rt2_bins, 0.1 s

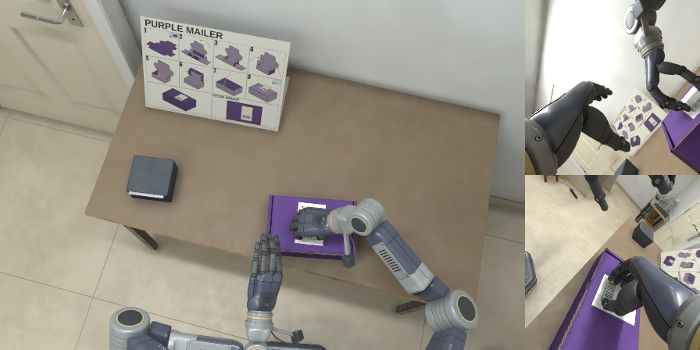R 517 8 881, 0 0 -100, 6 100 0, 36, tips 15 21 124, 22 73 126, 4 72 125, -13 72 121, -27 74 109. L 439 122 992, 88 22 -43, -48 31 -82, 96, tips 15 12 123, 21 -106 124, 4 -106 126, -13 -107 122, -28 -103 103. Base. Camera 216 104 2279, 31 3 -95, 7 -100 -1

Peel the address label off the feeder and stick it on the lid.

0 128 128 125 128 128 128 158 128 128 128 128 128 128 128 128 128 128 128 128 128 128 128 128 128 128 128 128 128 0 128 128 128 128 128 128 128 128 128 128 128 128 128 128 128 128 128 128
